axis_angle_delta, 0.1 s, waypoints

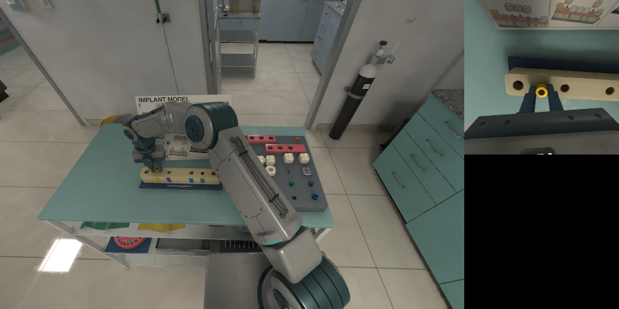R 507 458 80, -1 0 -100, 11 -99 0, 21. Base. Camera 2 149 736, 66 -1 -75, -2 -100 0

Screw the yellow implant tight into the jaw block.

position: 0.0 0.1 0.0; rotation: -0.02 0.00 -1.00 30.6; gripper: 0.0
base: 0.0 0.0 0.0
